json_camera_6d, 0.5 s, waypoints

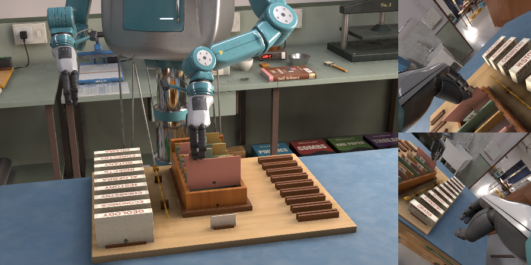R -340 -94 1529, 3 93 36, 17 35 -92, 25, tips 15 27 125, 21 66 125, 4 67 125. L -6 50 1352, 1 94 34, -8 -33 94, 0, tips 16 -41 124, 20 -54 125, 4 -53 124. Base. Camera 690, -3 -93 -36
{"right": {"position": [-0.340, -0.094, 1.529], "rotation": [0.985, -0.086, 0.150, 0.170, 0.346, -0.923], "gripper": 0.025, "thumb": [0.015, 0.027, 0.125], "index": [0.021, 0.066, 0.125], "middle": [0.004, 0.067, 0.125]}, "left": {"position": [-0.006, 0.050, 1.352], "rotation": [-0.997, 0.032, -0.076, -0.082, -0.335, 0.939], "gripper": 0.000, "thumb": [0.016, -0.041, 0.124], "index": [0.020, -0.054, 0.125], "middle": [0.004, -0.053, 0.124]}, "base": [0.000, 0.000, 0.000]}

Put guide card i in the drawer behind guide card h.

{"right": {"position": [-0.340, -0.094, 1.529], "rotation": [0.985, -0.086, 0.149, 0.170, 0.346, -0.923], "gripper": 0.025, "thumb": [0.015, 0.026, 0.124], "index": [0.021, 0.067, 0.125], "middle": [0.004, 0.067, 0.125]}, "left": {"position": [-0.006, 0.086, 1.365], "rotation": [-0.997, 0.037, -0.074, -0.082, -0.328, 0.941], "gripper": 0.000, "thumb": [0.016, -0.054, 0.119], "index": [0.020, -0.047, 0.122], "middle": [0.005, -0.047, 0.121]}, "base": [0.000, 0.000, 0.000]}
